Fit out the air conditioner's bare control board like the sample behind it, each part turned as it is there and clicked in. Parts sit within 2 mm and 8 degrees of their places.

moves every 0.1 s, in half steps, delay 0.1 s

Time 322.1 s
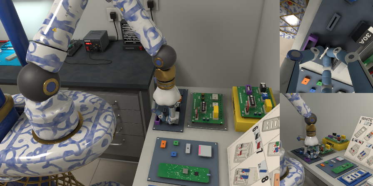C536 R510653415500600500598500478005t500486646i505506646m492506645e463528437

R497496500
hold
R499496499
R500494500
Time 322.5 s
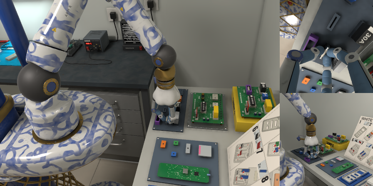C536 R510653415500600500598500478005t500487646i505506646m492506645e462528437

R500492500
R500480500
R505466503499500499500m504497498
R529454520497500494500
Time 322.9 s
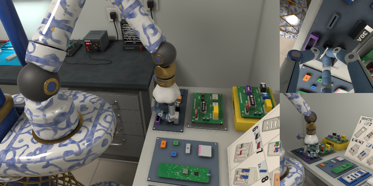C536 R510650416500600500598500478004t500487646i505505646m492505645e461527437

R555450540498500491500
R575460554498502489500
R585476561498502486500
R589492563498500486500e515544540
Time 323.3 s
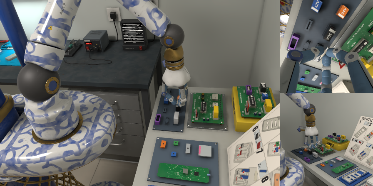C536 R523641424507600498597493477004t500486646i505505646m492505645e457527440

R589502566498500486500
R586514563498502486500
R576526555498502486500
R552532537499500490500
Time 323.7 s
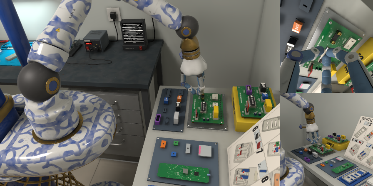C536 R542642438516599495596483477004t500486646i505505646m492505645e461538448

R527534518500500494500
R511522506
hold
hold
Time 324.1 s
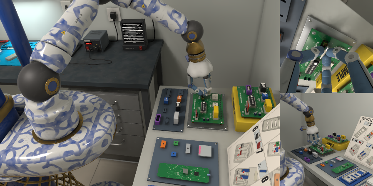C536 R548647442519598495595480477004t500486646i505505646m492505645e466545451

R499500499
hold
R497504500
R497506500
R497506500
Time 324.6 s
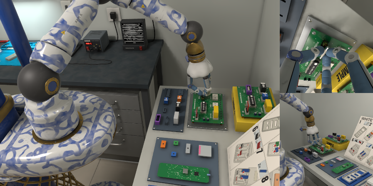C536 R548648442520598495595480477004t500486646i505505646m492505645e466545451

R499506499
R499506499
hold
hold
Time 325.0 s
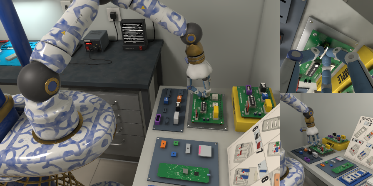C536 R547649442520598495595480477004t500486646i505505646m492505645e466545451

R500498500
R500496500i495496497
hold
hold
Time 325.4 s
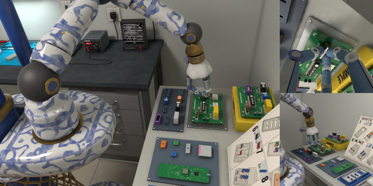C536 R547649442520598495595480477004t500486646i505505646m492505645e466545451

R501502499
R501504499
hold
Ri495495497
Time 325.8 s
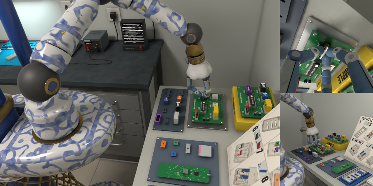C536 R547649442520598495595480477004t500486646i505505646m492505645e466545451

R500502500
hold
Rt500504499i496497498m503498499
Rt500501499i499499499m501499499
Rt500499500i501500500m499500500
Rt500499500i501500500m499501500
